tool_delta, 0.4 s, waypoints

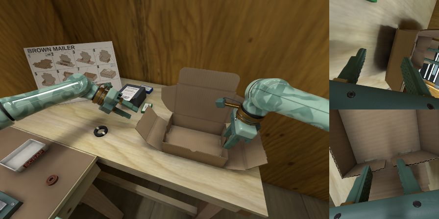R 227 401 275, -14 99 2, 30 2 95, 41. L -142 392 408, 78 63 -1, 61 -77 -19, 58. Base. Head 16 42. Camera 480, 0 67 74, 100 0 0

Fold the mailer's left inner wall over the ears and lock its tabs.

R498496512505499501502 L495498523500500500500 B500500500
